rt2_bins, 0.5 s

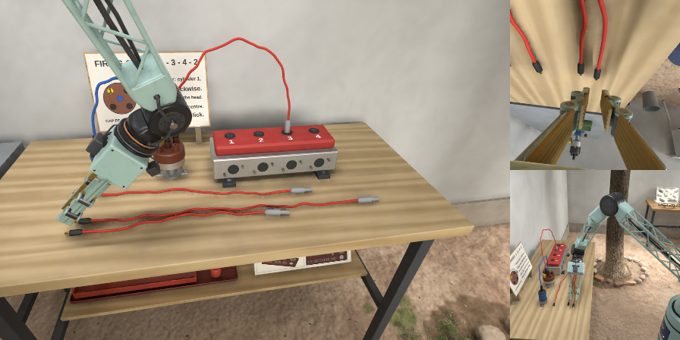R 726 -198 81, 1 70 -71, -100 2 0, 24. Base. Camera 149 -496 569, 80 -17 -58, -19 -98 3

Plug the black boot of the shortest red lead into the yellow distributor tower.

0 128 129 93 128 128 126 208 128 128 128
